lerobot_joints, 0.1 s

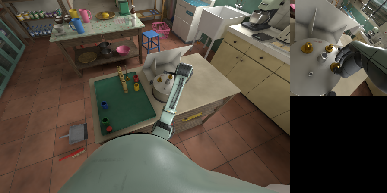R joints 33 31 103 0 -94 -1, 629 -341 939, 3 -3 -100, 84 -54 4, 23, tips 20 35 148, 31 77 150, 8 77 150, -13 48 79. Torso joints 573. Base. Head -9 54. Camera 102 -12 1544, 58 -10 -81, -16 -99 0
{"j1.pos": 33.5, "j2.pos": 30.6, "j3.pos": 102.8, "j4.pos": 0.0, "j5.pos": -94.1, "j6.pos": -1.3, "grip.pos": 20, "thumb_x.pos": 19.6, "thumb_y.pos": 35.2, "thumb_z.pos": 148.3, "index_x.pos": 30.8, "index_y.pos": 76.8, "index_z.pos": 149.7, "middle_x.pos": 8.4, "middle_y.pos": 76.9, "middle_z.pos": 149.6, "ring_x.pos": -13.2, "ring_y.pos": 48.2, "ring_z.pos": 78.9, "t1.pos": 572.9, "forward.pos": 0.0, "left.pos": 0.0, "turn_left.pos": 0.0, "pan.pos": -9.4, "tilt.pos": 54.0}

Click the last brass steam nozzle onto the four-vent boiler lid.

{"j1.pos": 33.2, "j2.pos": 31.2, "j3.pos": 103.4, "j4.pos": -0.2, "j5.pos": -95.3, "j6.pos": -1.0, "grip.pos": 24, "thumb_x.pos": 19.6, "thumb_y.pos": 31.2, "thumb_z.pos": 148.3, "index_x.pos": 30.8, "index_y.pos": 80.8, "index_z.pos": 149.7, "middle_x.pos": 8.4, "middle_y.pos": 80.9, "middle_z.pos": 149.6, "ring_x.pos": -13.3, "ring_y.pos": 48.1, "ring_z.pos": 79.2, "t1.pos": 573.0, "forward.pos": 0.0, "left.pos": 0.0, "turn_left.pos": 0.0, "pan.pos": -9.3, "tilt.pos": 54.0}
